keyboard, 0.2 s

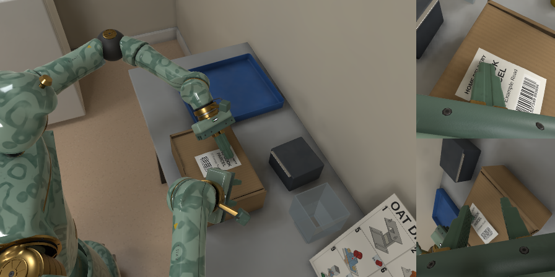R 62 803 468, 45 74 50, -22 64 -74, 41. L 59 895 647, 45 64 -62, -81 0 -59, 0. Base. Camera 1005, 0 79 62, 100 0 0

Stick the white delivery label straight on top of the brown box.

L> a9 s3
